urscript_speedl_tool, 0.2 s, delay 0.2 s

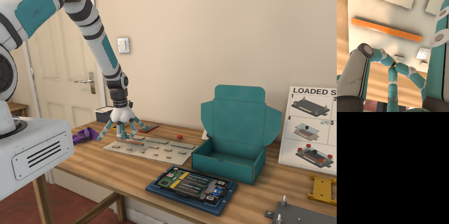R -200 386 978, 4 100 9, 39 7 -92, 10, tips 0 -13 133, 106 -34 136, 8 10 133, -8 10 133, -108 -36 134. Base. Camera 442, -1 27 96, 100 4 0

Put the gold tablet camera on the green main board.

speedl(in_tool([0.070, 0.237, -0.107, 0.20, 0.33, -0.56]), a=5)
rq_move(246)
set_thumb([0.000, 0.000, 0.000])
set_index([0.000, 0.000, 0.000])
set_middle([0.000, 0.000, 0.000])
set_ring([0.000, 0.000, 0.000])
set_little([0.000, 0.000, 0.000])
set_base([0.000, 0.000, 0.00])
